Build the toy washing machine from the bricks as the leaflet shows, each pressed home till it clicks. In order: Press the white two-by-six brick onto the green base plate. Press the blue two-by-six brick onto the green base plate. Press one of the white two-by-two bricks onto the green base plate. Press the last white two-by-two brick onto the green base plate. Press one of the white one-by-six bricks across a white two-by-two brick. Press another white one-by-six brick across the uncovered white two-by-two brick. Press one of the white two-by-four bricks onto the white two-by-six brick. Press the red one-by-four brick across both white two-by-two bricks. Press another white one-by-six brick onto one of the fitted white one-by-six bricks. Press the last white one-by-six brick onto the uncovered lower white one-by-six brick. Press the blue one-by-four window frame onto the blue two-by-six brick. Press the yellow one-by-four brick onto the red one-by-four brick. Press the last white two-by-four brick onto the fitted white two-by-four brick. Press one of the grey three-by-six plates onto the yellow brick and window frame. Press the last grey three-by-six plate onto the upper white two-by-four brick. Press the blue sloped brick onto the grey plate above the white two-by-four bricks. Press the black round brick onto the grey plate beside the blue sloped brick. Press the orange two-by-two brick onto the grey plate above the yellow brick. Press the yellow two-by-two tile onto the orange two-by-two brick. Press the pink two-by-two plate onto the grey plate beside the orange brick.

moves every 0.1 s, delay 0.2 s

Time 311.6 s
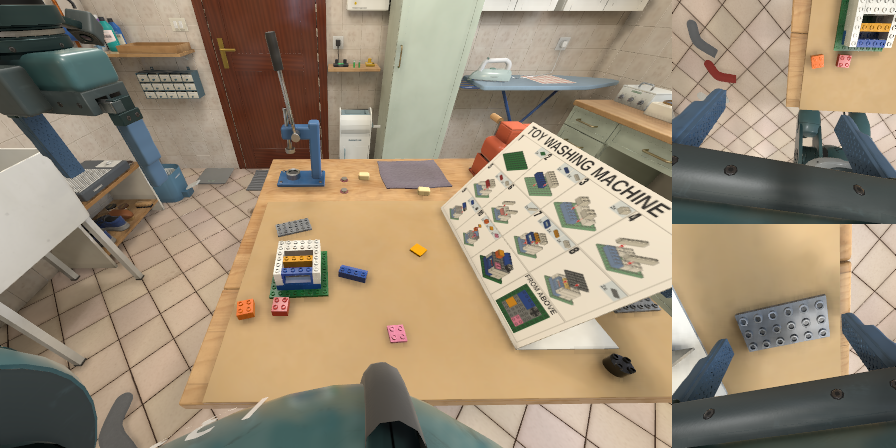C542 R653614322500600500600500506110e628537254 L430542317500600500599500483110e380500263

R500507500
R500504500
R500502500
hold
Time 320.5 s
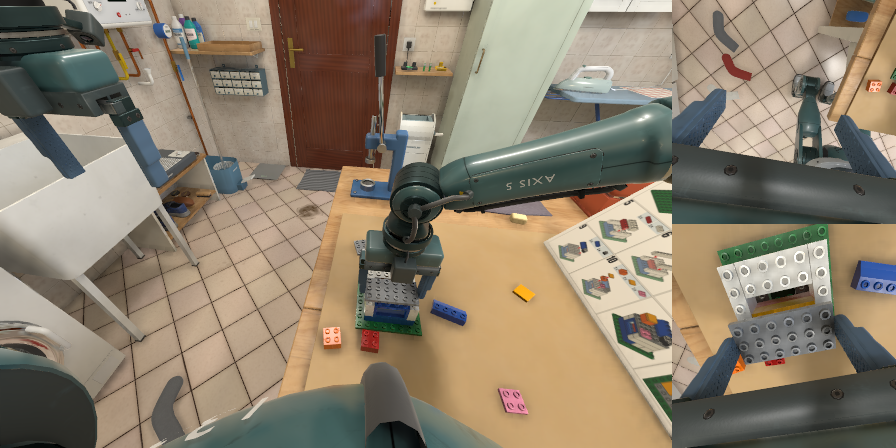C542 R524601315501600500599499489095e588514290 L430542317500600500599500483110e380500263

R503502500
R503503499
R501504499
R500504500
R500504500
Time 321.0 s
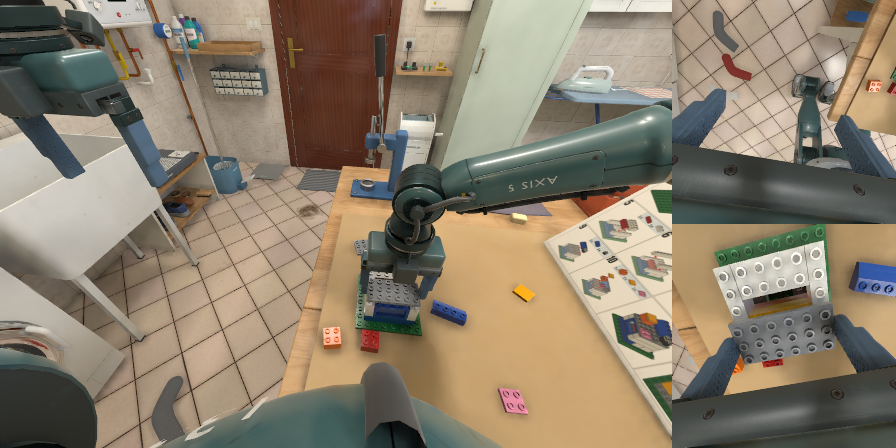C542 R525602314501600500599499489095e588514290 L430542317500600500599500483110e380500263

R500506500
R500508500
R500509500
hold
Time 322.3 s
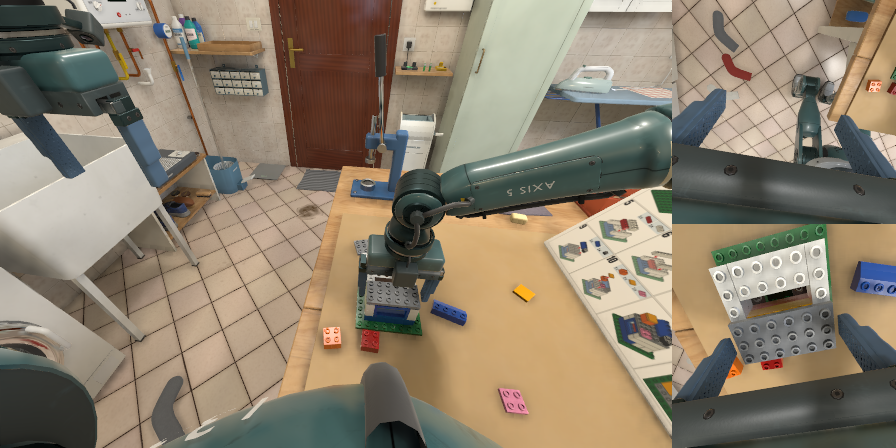C542 R525603314501600500599499488103e588515290 L430542317500600500599500483110e380500263

R500493500
hold
hold
R500500500500500500467
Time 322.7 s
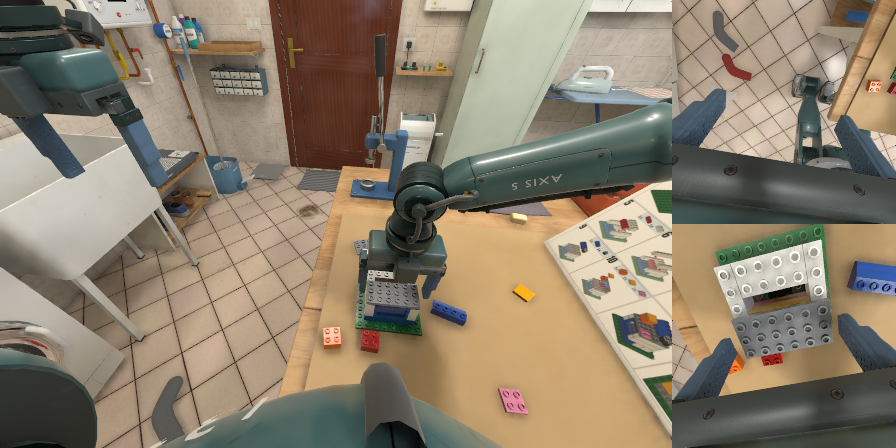C542 R525600314501600500599499488103e589514290 L430542317500600500599500483110e380500263

hold
hold
hold
hold
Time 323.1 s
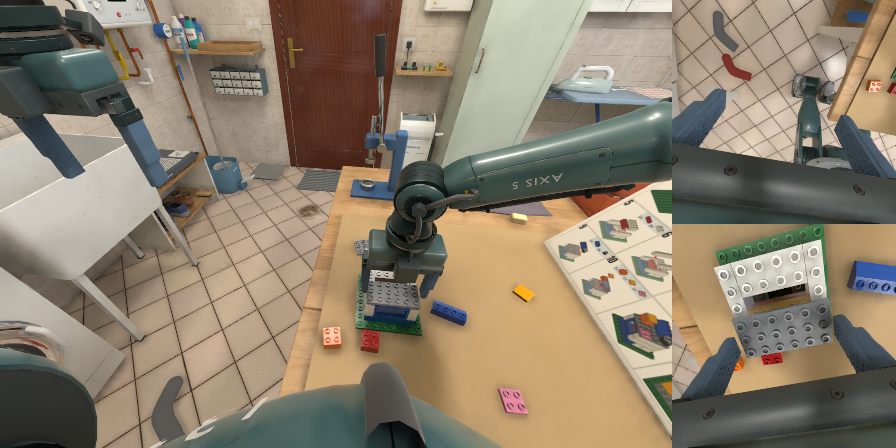C542 R525600314501600500599499488090e589513290 L430542317500600500599500483110e380500263

hold
R500501500
R500504500
R500507500
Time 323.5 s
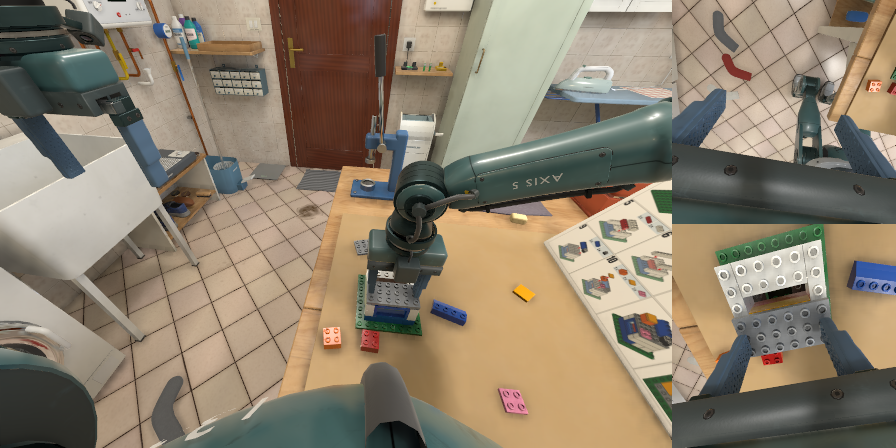C542 R525600314501600500599499488070e589513290 L430542317500600500599500483110e380500263

R500509500
R500513500
R500518500
R500522500
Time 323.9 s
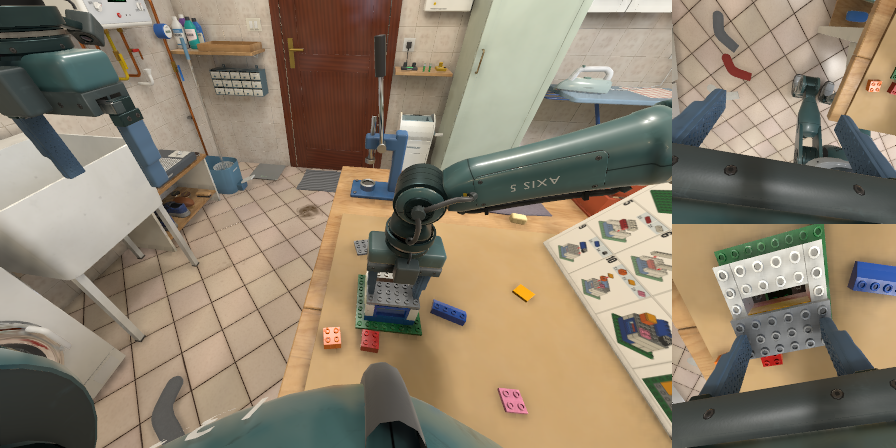C542 R525601315501600500599499488070e588514290 L430542317500600500599500483110e380500263

R500523500
hold
hold
R500509500
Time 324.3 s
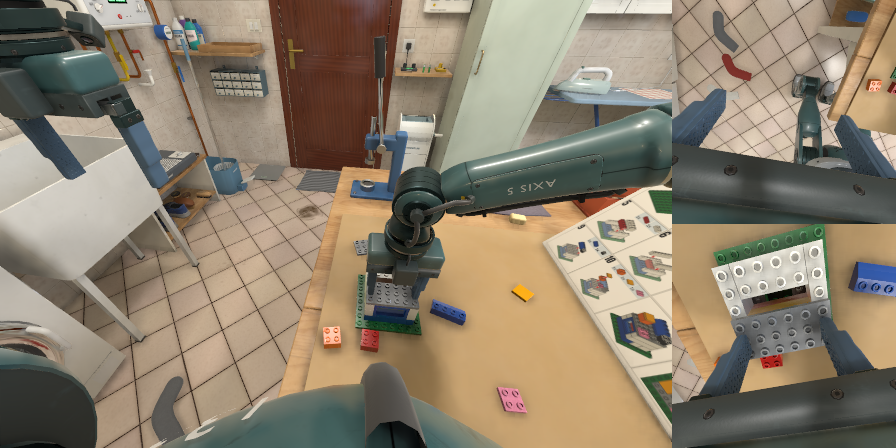C541 R525602315501600501599499488070e588515291 L430542317500600500599500483110e380500264

R500499501499500501540
R499489508499499501500
R499481517500497500500
R499482532501495500500
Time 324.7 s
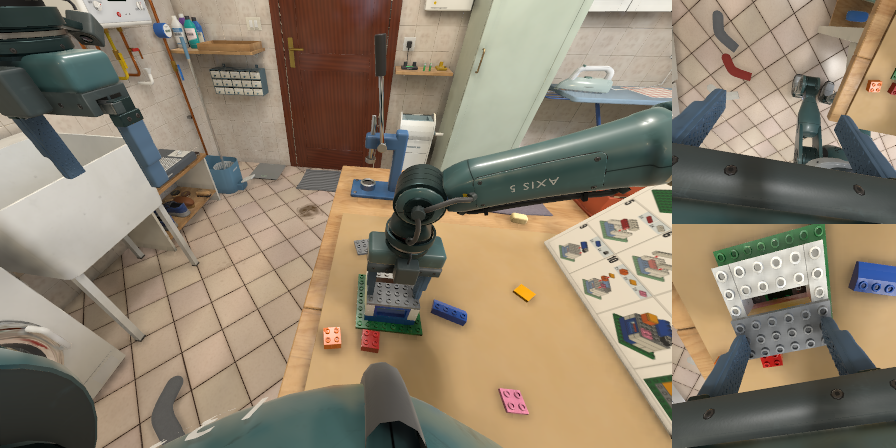C542 R525601315500600500599500489077e589514290 L430542317500600500599500483110e380500262

R499488546500493500500
R499494553500493500500
R499499554500493500500
R498504554501492500500
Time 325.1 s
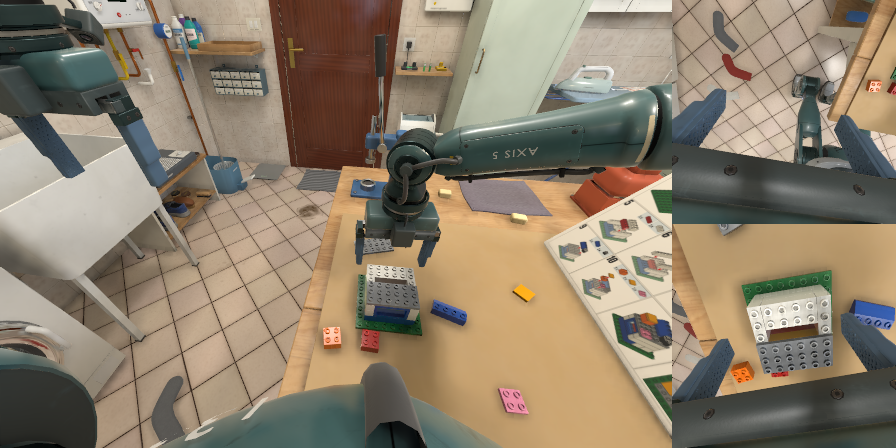C542 R524595330500600499600500497110e586515292 L430542317500600500599500483110e380500263

R498510553501492500500
R499521547501493500500
R500530540501493500500
R500534526501494500500
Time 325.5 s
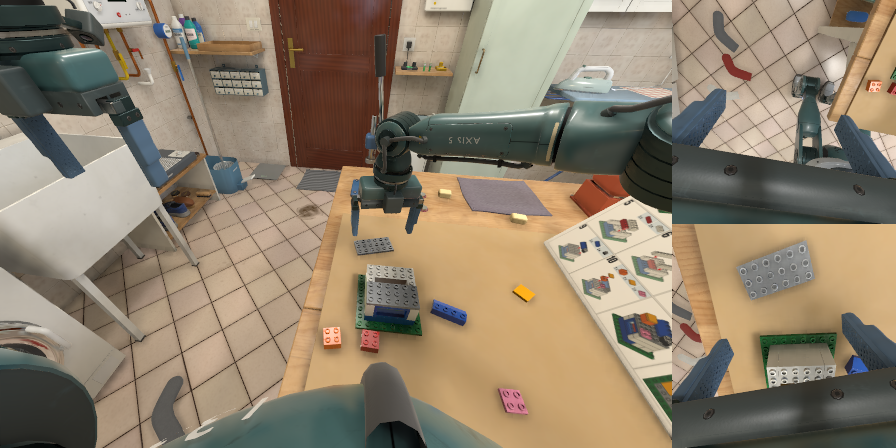C542 R523597352500600499600500508110e576524298 L430542317500600500599500483110e380500263

R499531513501495500500
R499519505
R500507502
hold
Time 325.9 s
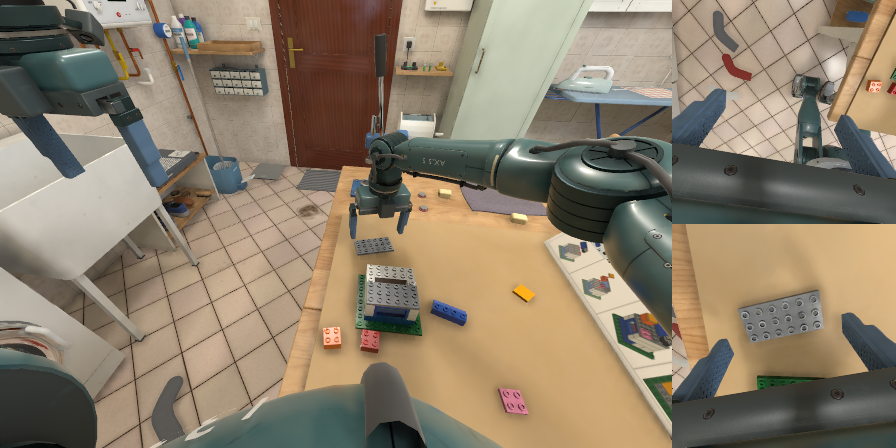C542 R523610361499600500599501516110e566536302 L430542317500600500599500483110e380500262

hold
R499505499500500499500
R497510498
R497515498
R499516499
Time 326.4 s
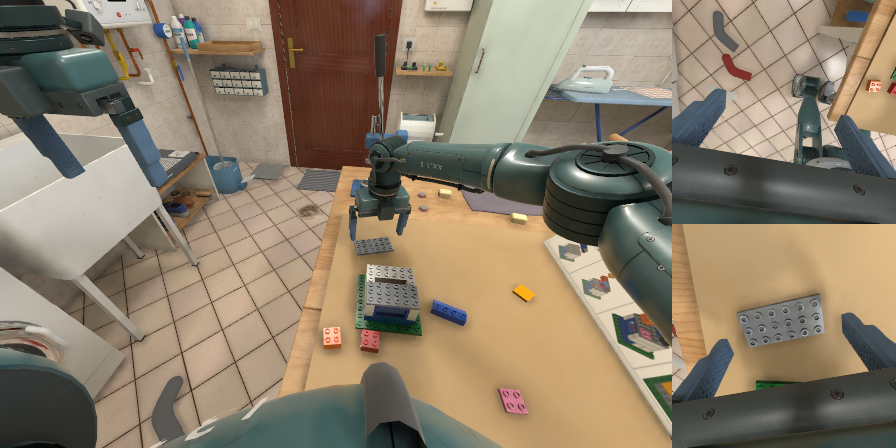C542 R523611362500600500599500516110e565537302 L430542317500600500599500483110e380500263

R500515500
R500512500
R500509500
R500505500
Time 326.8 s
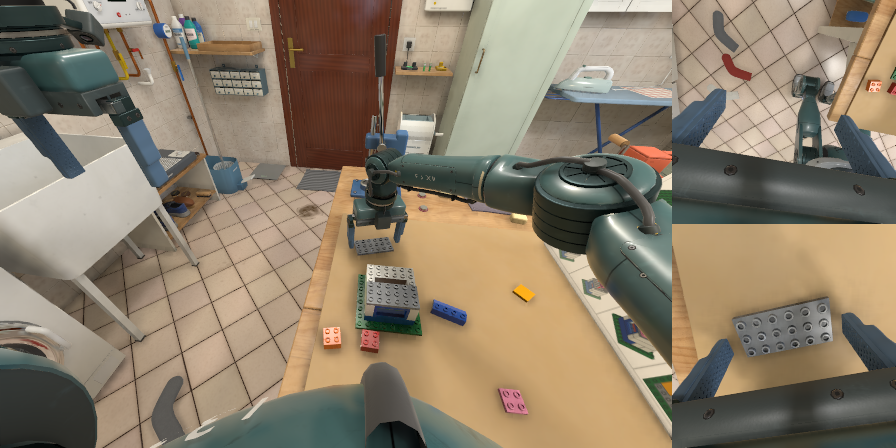C542 R522617361500600500599500516110e564541302 L430542317500600500599500483110e380500263

hold
hold
R500500500500500500460
R500500500499500500460
R500500500499500500460
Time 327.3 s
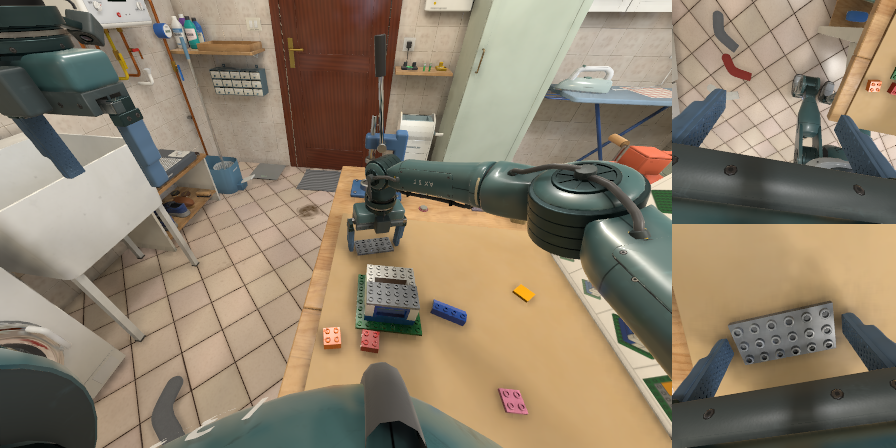C542 R522620361500600500599500516110e564542302 L430542317500600500599500483110e380500263

R500500500500500500460
R500500500500500500490
R500500500500500500490
R500494500500501500490
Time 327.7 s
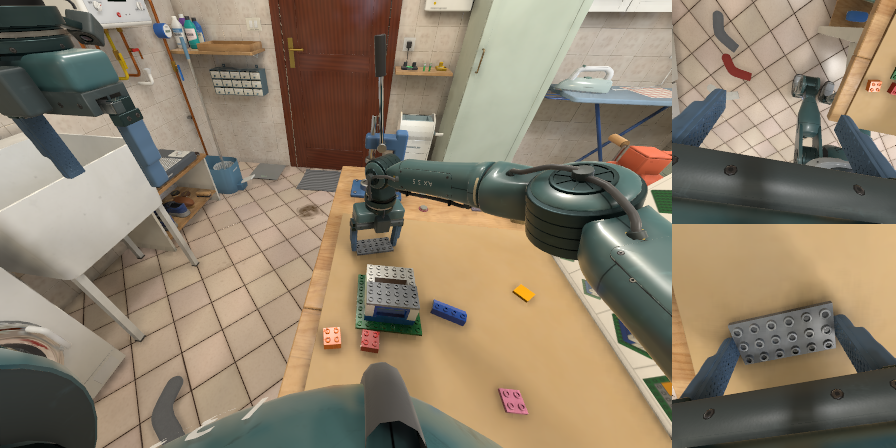C542 R522620361500600499599500516095e563542302 L430542317500600500599500483110e380500263

R500484499
R500470497500503500500e507478498
R500460493500505500500e511470496
R501455486500507500500e517467494
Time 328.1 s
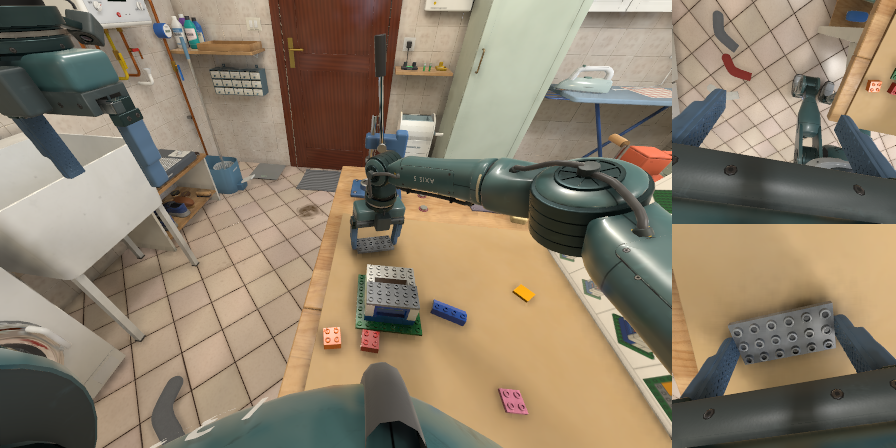C542 R522617361501600500599500515095e564541302 L430542317500600500599500483110e380500262

R502458477500508500500e522466491
R503467468500508500500e527469488
R504479459499507500500e528472486
R505490454499507501500
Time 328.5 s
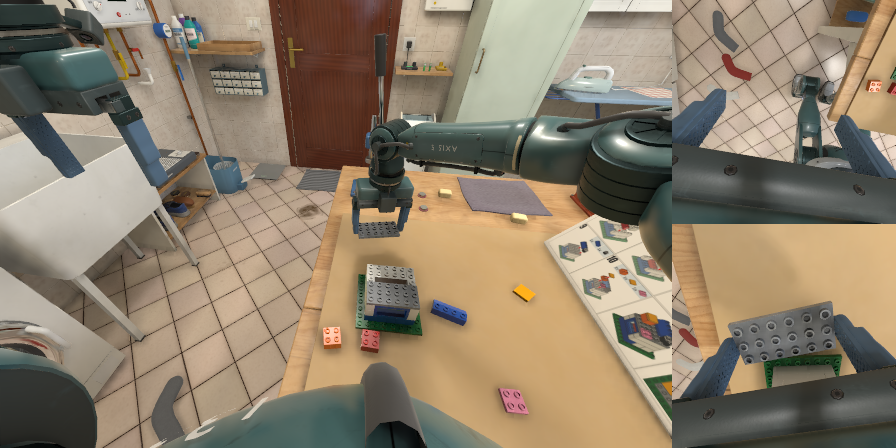C542 R523599355501600500600499506095e571527300 L430542317500600500599500483110e380500262

R505499453499507501500
R504506457499507500500
R503511465499506500500
R502513476500504500500
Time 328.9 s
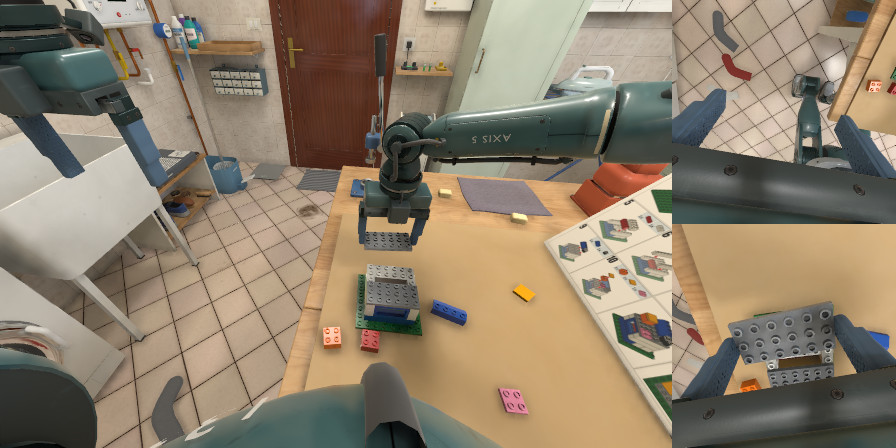C542 R525594337500600500600500495095e583517294 L430542317500600500599500483110e380500263

R501514486500502500500
R500512494
hold
hold
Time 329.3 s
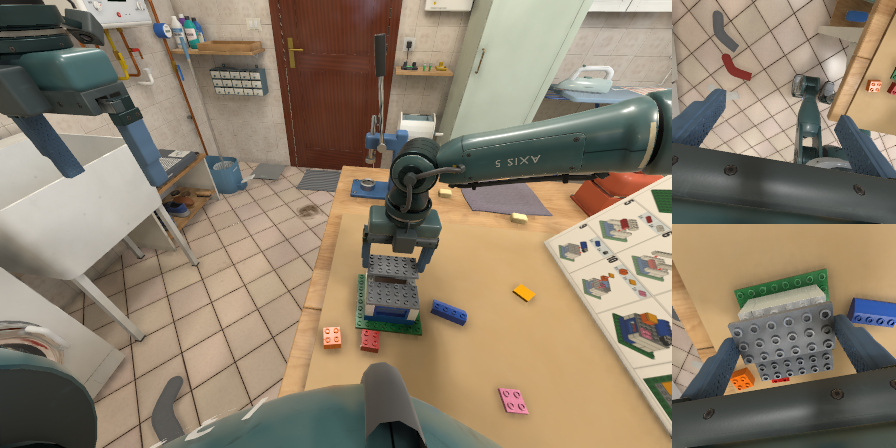C542 R526599326500600500599500489095e587516291 L430542317500600500599500483110e380500263

hold
R501501502
R501502503
R501504502
